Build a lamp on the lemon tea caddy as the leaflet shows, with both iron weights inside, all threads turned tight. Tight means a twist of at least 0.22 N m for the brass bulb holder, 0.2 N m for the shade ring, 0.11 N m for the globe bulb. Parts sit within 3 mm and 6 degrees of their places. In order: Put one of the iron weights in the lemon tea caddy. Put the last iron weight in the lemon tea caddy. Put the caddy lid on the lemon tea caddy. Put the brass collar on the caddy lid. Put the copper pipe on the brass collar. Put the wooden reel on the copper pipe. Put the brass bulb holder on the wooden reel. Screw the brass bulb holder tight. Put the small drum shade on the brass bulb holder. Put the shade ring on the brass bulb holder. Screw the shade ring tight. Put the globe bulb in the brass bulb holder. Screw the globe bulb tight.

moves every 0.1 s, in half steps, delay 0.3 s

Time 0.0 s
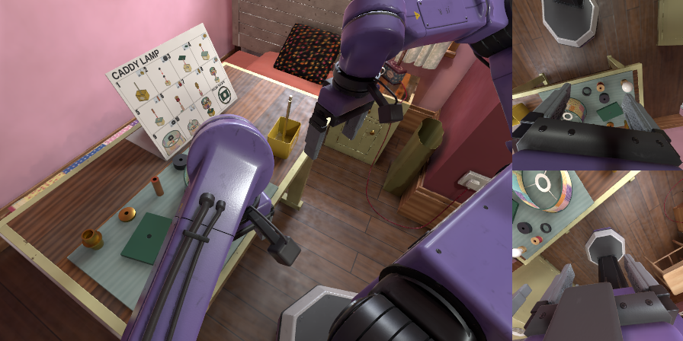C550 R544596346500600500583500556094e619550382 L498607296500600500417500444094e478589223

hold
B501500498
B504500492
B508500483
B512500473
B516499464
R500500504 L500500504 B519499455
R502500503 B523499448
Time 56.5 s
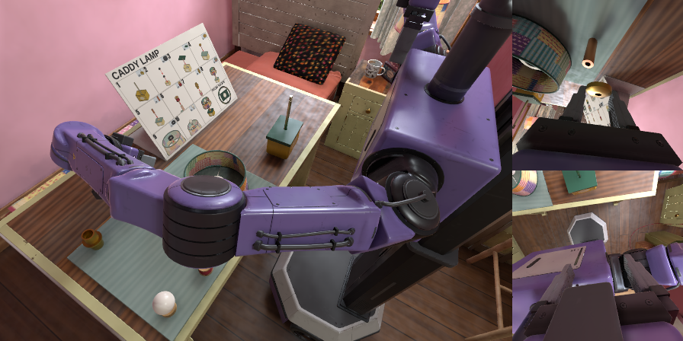C550 R588574401500600500546500589094e614549475 L439636376523580556407500538043e490573295

L625438601500548500500
L631442592502548499500
L635444587502548499500e512478564
L643448580499548498500e516480563
L647450573500548500500
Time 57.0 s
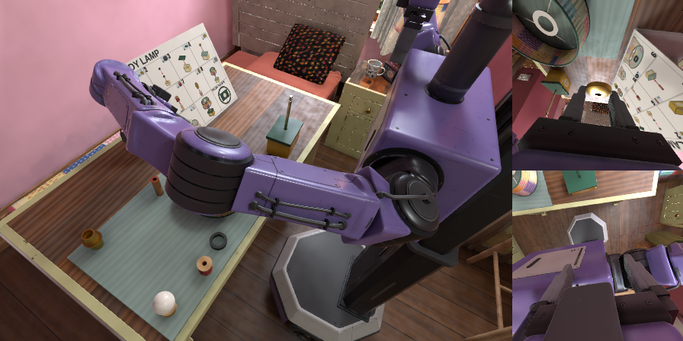C550 R588574401500600500546500589094e614549475 L462622398539580546425500566043e492565308

L652456565500548500500
L655458559502548499500
L660466551499548498500
L663472542499546498500
L666482531500546500500
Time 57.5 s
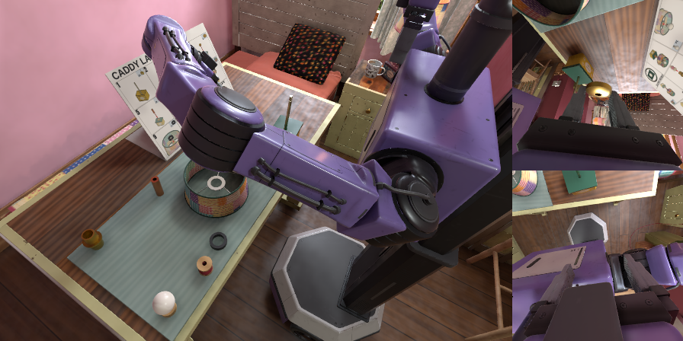C550 R588574401500600500546500589094e614549474 L492612414552580530451500587043e495561321

L665494522502544499500
L646510510502538499500
L614528504499528498500
L571532500499518498500
hold
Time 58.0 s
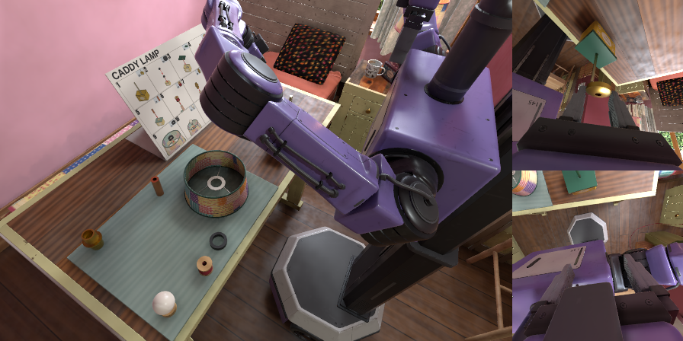C550 R588574401500600500546500589094e614549475 L525608421559580511482500598043e502557333

L512510500
hold
hold
hold
L499502498
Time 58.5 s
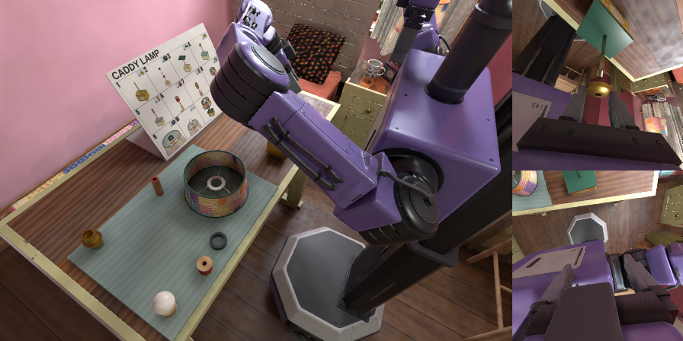C550 R588574401500600500546500589094e614549475 L537612422561579504492500600043e503557336

L499506498
L501510497
L501512497
L501514497
L500514500
L500514500
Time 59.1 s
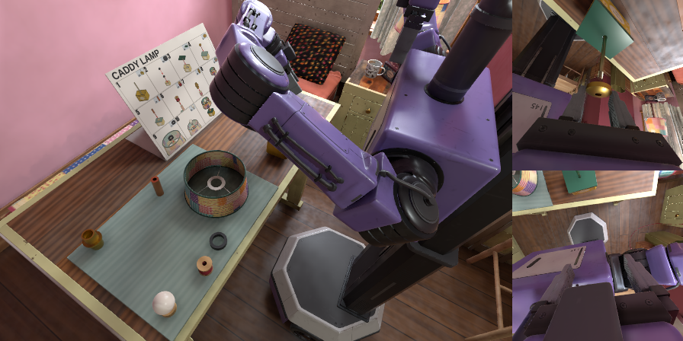C550 R588574401500600500546500589094e614550475 L537613421561579504492500600043e502558336

L500514500
L500514500
L500514500
L500514500
L500514500
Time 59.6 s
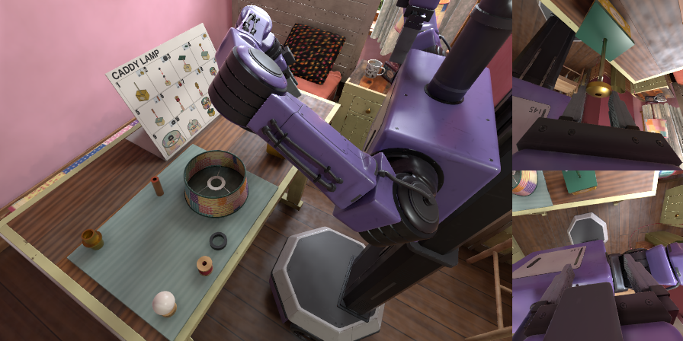C550 R588574401500600500546500589094e614550475 L537616421561579504492500600043e502559336

L500514500
L500510500
hold
hold
hold
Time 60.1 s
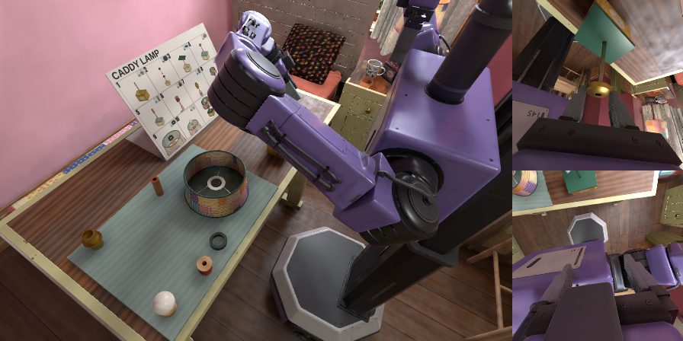C550 R588574401500600500546500589094e614550475 L537619421561579504492500600043e502560336

L501520497e492514498
L499542498
L499568498
L500584500
L500592500
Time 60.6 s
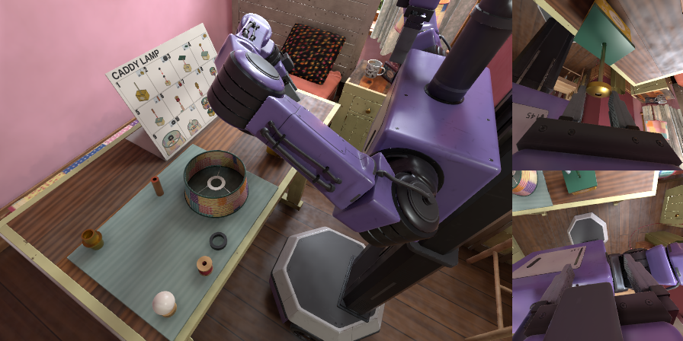C550 R588574401500600500546500589094e614549475 L537622421561579504492500600043e501562336

L502594499501500502500
L500590500
L500582500
L500566500
L500548500
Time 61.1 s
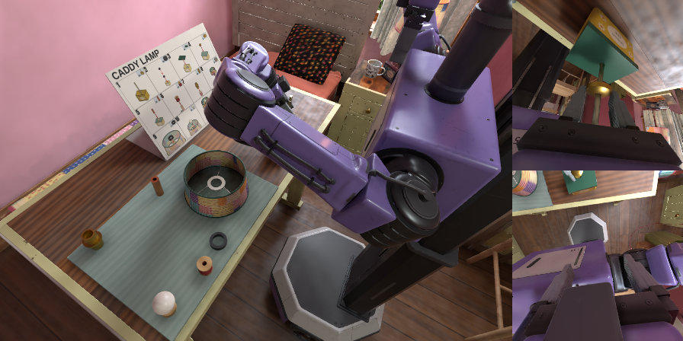C550 R588574401500600500546500589094e614549475 L537640421561579504492500600043e499570339

L500528500
hold
hold
hold
L499500498500500500511
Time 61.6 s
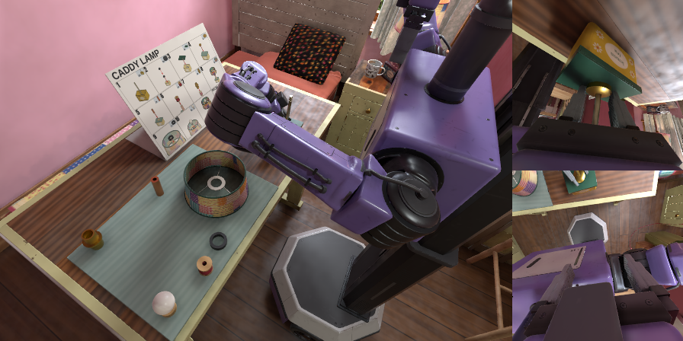C550 R588574401500600500546500589094e614549475 L537650421560580505492500600043e498575341

hold
hold
hold
L500486500
L496458500
L491418501
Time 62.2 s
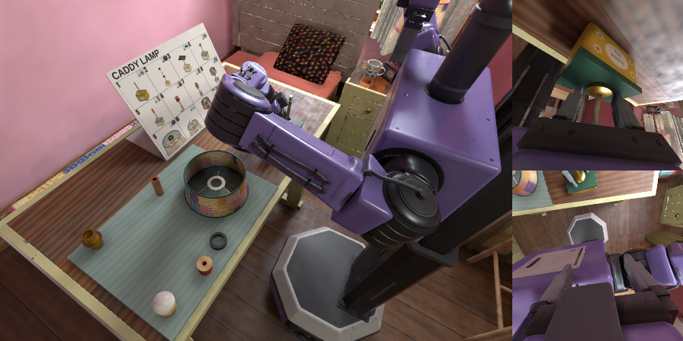C550 R588574401500600500546500589094e614549475 L537650421560580505492500600054e498575341

L487380499
L486358497
L485352498
L479366485499506503500
L467390462499516506500e506458468
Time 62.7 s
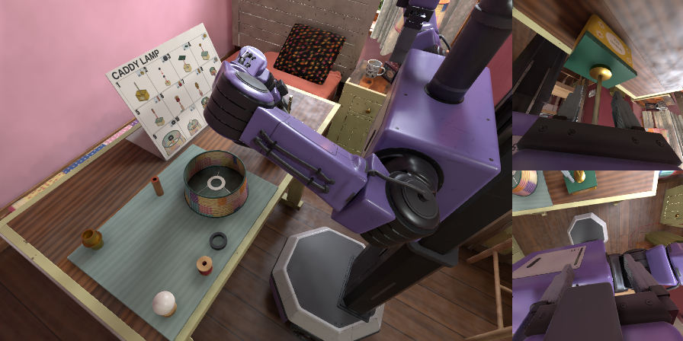C550 R588574401500600500546500589094e614549475 L536633421560580505492500600054e499566338

L445422431500530512500e497468457
L418452403500542519500e489478445
L395478386502554525497
L379496380503558527500
L372510382505562527500
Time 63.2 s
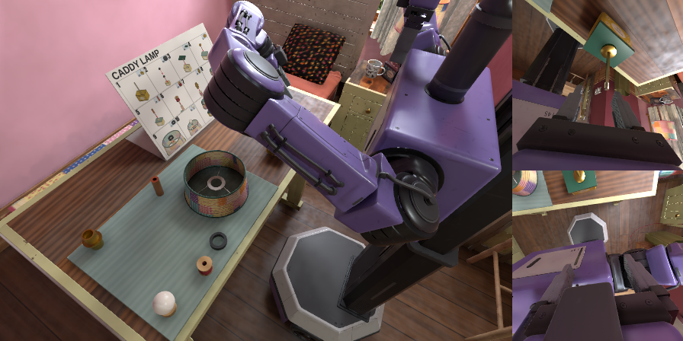C550 R588574401500600500546500589094e614549475 L527612412556583498505499600054e500557330

L364520389507562526500
L361528396510564527500e474524429
L357532403512562526500e471538428
L355538412513562525497
L353542420517562523500
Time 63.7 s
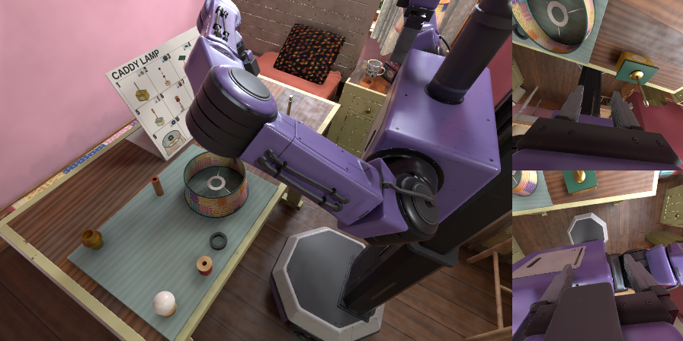C550 R588574401500600500546500589094e614550475 L502613389535592484545499589051e496557315

L350550427518562522500
L349554437520560521500
L349562444521558518497
L351570452521556515500
L360584461522552512500
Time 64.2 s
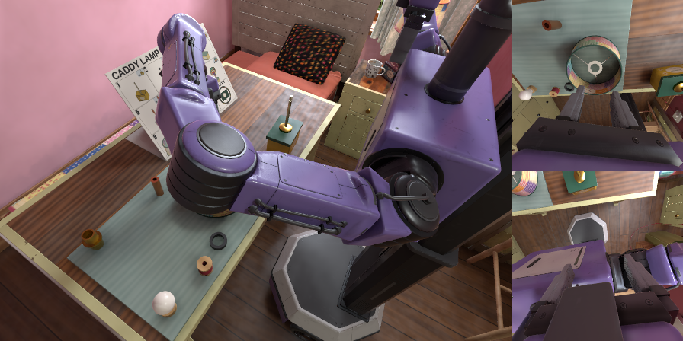C550 R588574401500600500546500589094e614550475 L472621373513598486578499562048e491568301

L372596469521548511500e488590481
L396602478517538508500
L429596485511526507500
L460574492
L483544499
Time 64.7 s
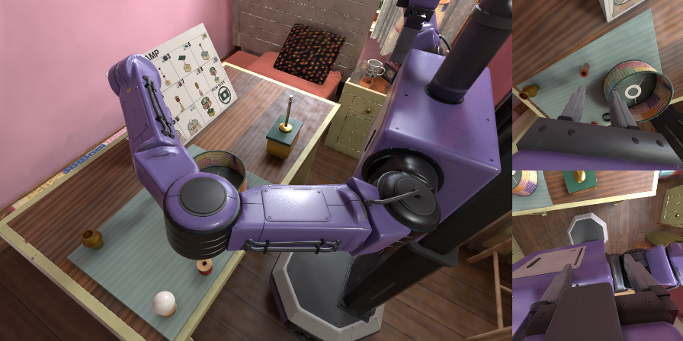C550 R588574401500600500546500589094e614549475 L445637366502600498595499531045e488585296

hold
hold
hold
hold
L502516499
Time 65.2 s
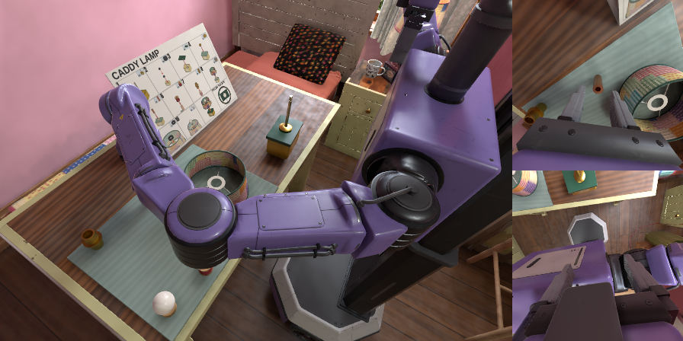C550 R588574401500600500546500589094e614549475 L440647365500600500597500525045e488590296

L502532499
L503548498
L502554499
L502550499
L500542500
L501526502
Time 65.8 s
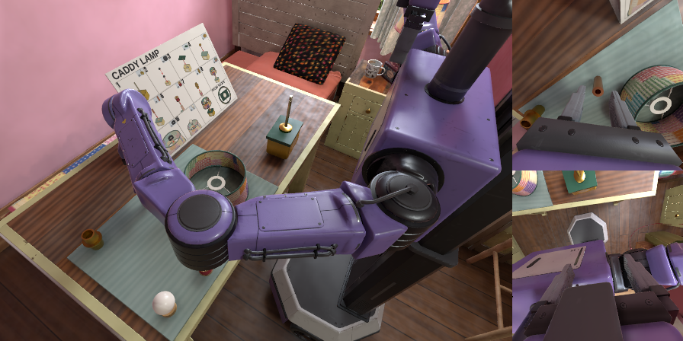C550 R588574401500600500546500589094e614549475 L440652365500600500597500525045e488592296

hold
hold
hold
L500500500500500500465
hold
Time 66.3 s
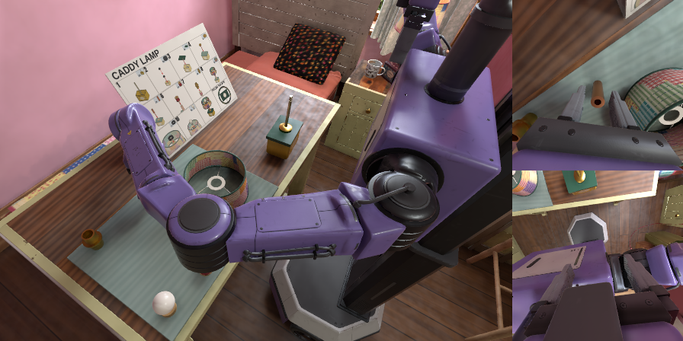C550 R588574401500600500546500589094e614549475 L440659365500600500597500525045e488594296

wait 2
L500496500
L500474500
L502446503500502500500e501484494
L516408521500508500500e499470506
L534384543500514500500
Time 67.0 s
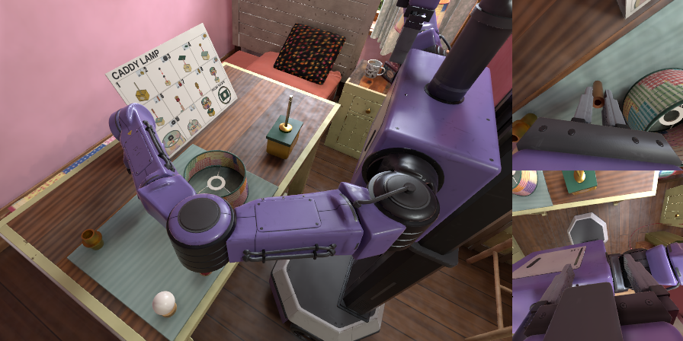C550 R588574401500600500546500589094e614549475 L440658365500600500597500525021e488594296

L557374568500522500500
L575380585500530500500
L593392595499536498500
L601402597499538498500e505450561
L610412596499538498500e507456564
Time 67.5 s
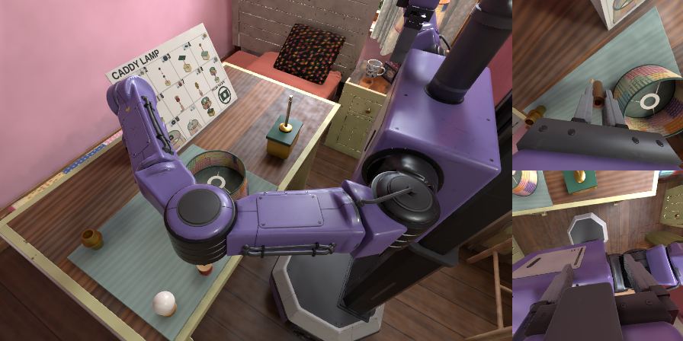C550 R588574401500600500546500589094e614549475 L446639372500600501598500517021e488585300

L616418595500540500500e511456566
L622422593500542500500e515456569
L627426590500542500500e520454573
L633432584500542500500e523458571
L637436579500542500500e528458575
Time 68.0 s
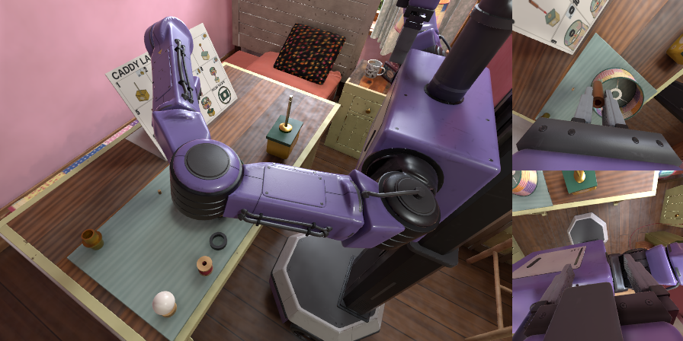C550 R588574401500600500546500589094e614549475 L467620391500600500600500490021e489575313

L641442574500544500500e531462572
L646444571502544499500
L651452563502544499500
L655458559501544497500
L658472549499544498500
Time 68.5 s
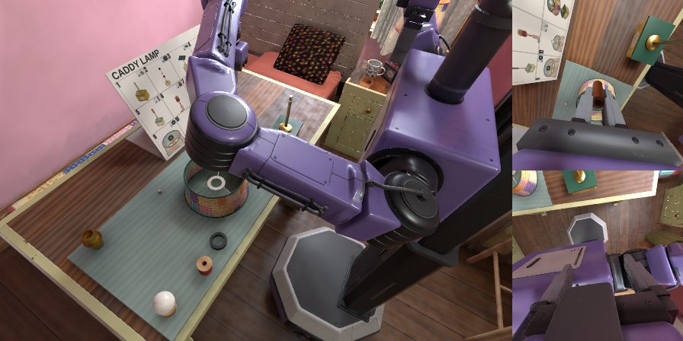C550 R588574401500600500546500589094e614549474 L494606408499600500592500461021e495566328

L654486542499542498500e544488569
L627510529500534500500
L590530519502524499500
L548530508
hold
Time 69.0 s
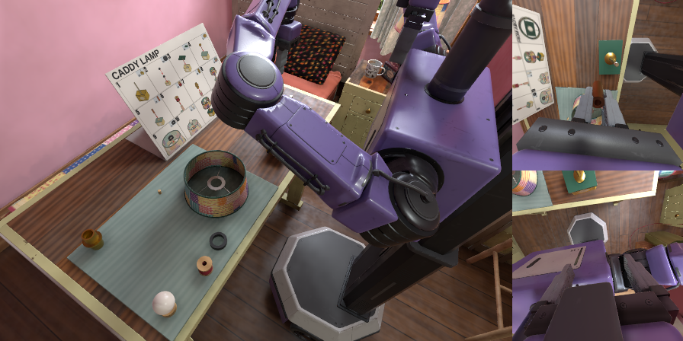C550 R588574401500600500546500589094e614549475 L526600419500600499575500434021e504561342

hold
L502500499
hold
hold
L500502500
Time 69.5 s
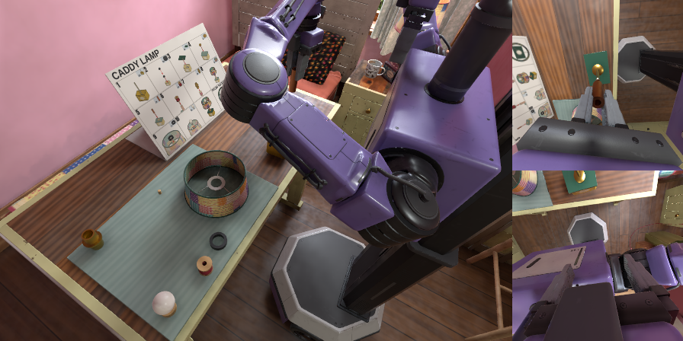C550 R588574401500600500546500589094e614549475 L535604421501600500570500429021e504564344

L500506500
L500510500
L500512500
L499514498
L499514498
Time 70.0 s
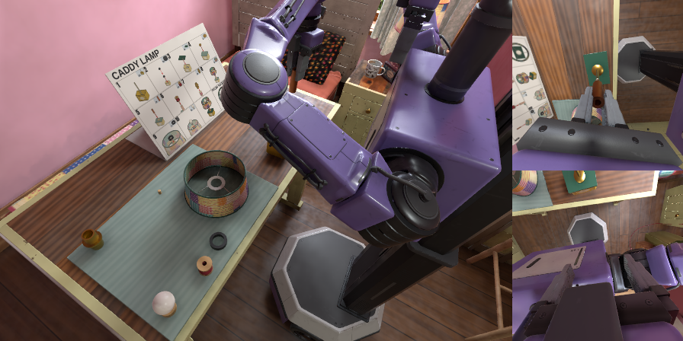C550 R588574401500600500546500589094e614549475 L535604421501600500570500429021e504564344

L499514498
L500512500
L500512500
L500512500
L500512500
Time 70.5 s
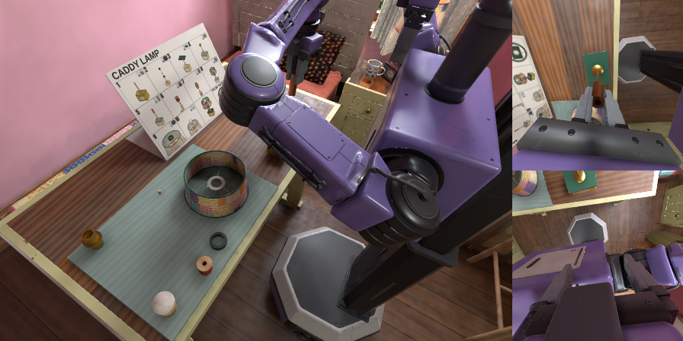C550 R588574401500600500546500589094e614549475 L535607421501600500570500429021e503566344

L500512500
L500510500
hold
hold
hold
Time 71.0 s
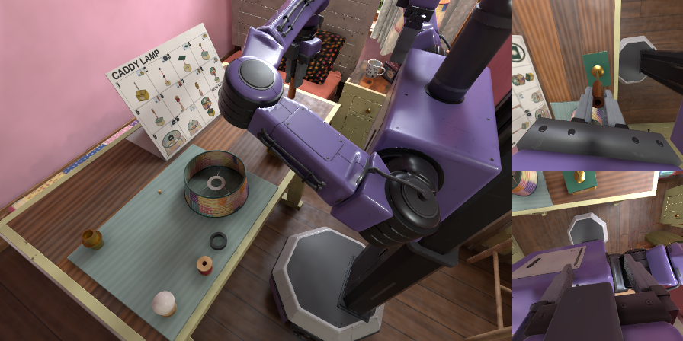C550 R588574401500600500546500589094e614549475 L535610421501600500570500429021e503567344

L502518499
L500538500
L500562500
L500576500e487552506
L500586500
L502588499
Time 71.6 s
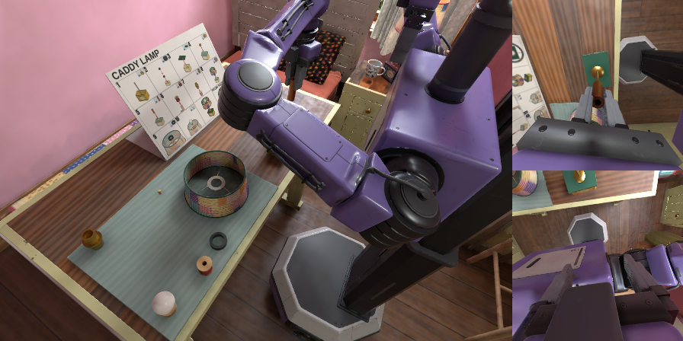C550 R588574401500600500546500589094e614549475 L535614421500600500570500429021e502570344

L500582500
L502574499
L500558500
L500540500
L499522498
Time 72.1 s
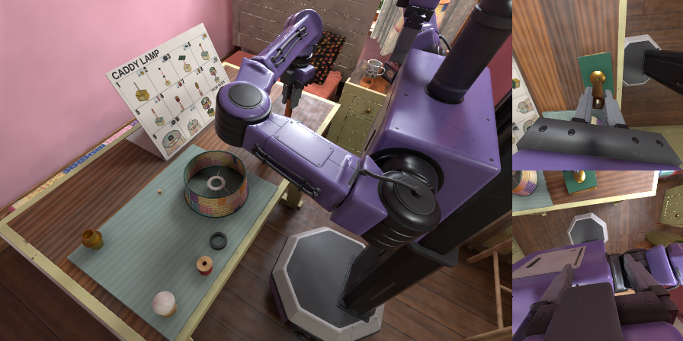C550 R588574401500600500546500589094e614549475 L535631421501600500570500429021e500581345

hold
hold
L500500500
hold
hold
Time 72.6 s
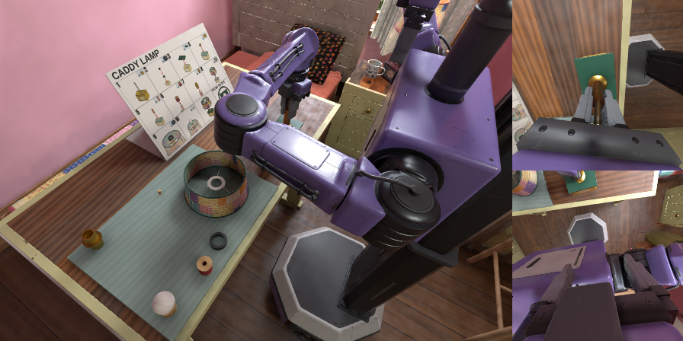C550 R588574401500600500546500589094e614549475 L535638421501600500570500429021e499584345

L500500500500502500511
hold
hold
hold
L500484500
L500456500e504480502
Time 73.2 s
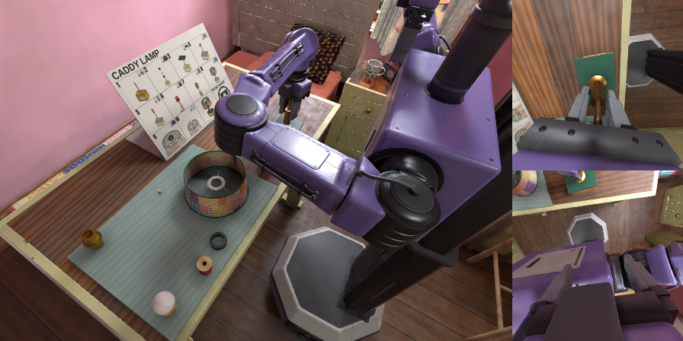C550 R588574401500600500546500589094e614549475 L535638421501600500570500428032e499584345

L500420500e507456500
L502390499e512438500
L494386483500492500500e505426482
L478402454500478500500e492428453
L458434418498462501505e473442415
L441462384498448501500e459456379
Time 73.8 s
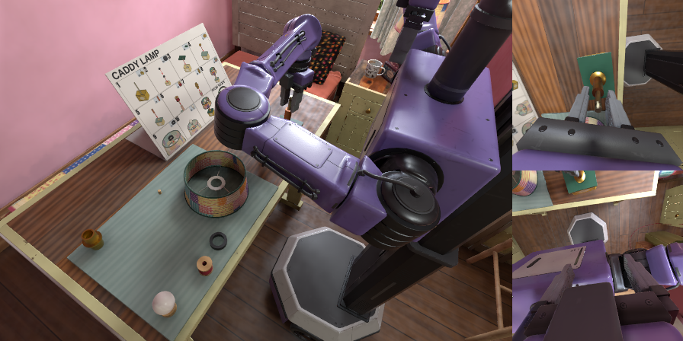C550 R588574401500600500546500589094e614549475 L535625421501600500570500428032e500575344

L430486362500440500504e456472355
L428502352499434498500e461482340
L427516350499432498500e474492334
L429524349497432499500e487502333
L427530350497432499505e501514332
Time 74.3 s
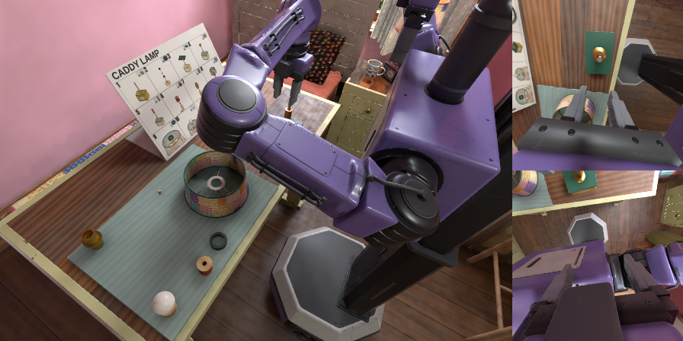C550 R588574401500600500546500589094e614550475 L525613402500600501588501452040e493566321

L428532352497434499500e513524333
L428536352497434499503e528534334
L428540352497434499500e542544341
L429546353497434499503
L430550355497434499500
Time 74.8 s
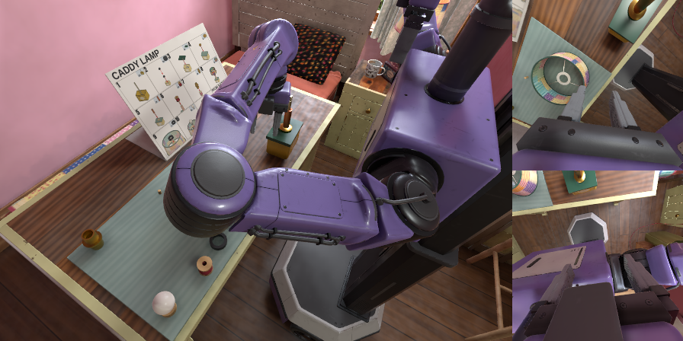C550 R588574401500600500546500589094e614549475 L510618372500600501600500497048e493569286

L430554355497436499500
L431558357497436499500
L433566360497438499505
L435574363497438499500
L438584371498442501500
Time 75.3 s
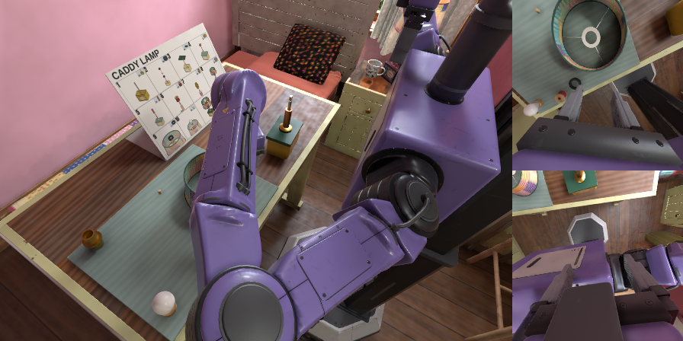C550 R588574401500600500546500589094e614550475 L496627343500600501591499542051e507581257

L443596380498446501500
L454602401498458501500
L469596432497470499500
L483574461
L494544483
